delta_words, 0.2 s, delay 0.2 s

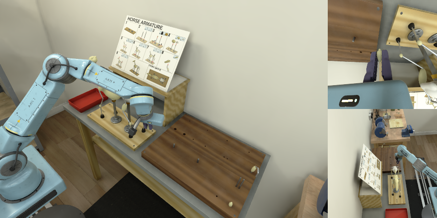R -41 579 612, 9 97 23, -96 3 28, 11. Base. Camera 714, 3 61 79, 100 -6 0

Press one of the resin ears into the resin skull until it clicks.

R right 1 tipaway 0 close 11 B500509500
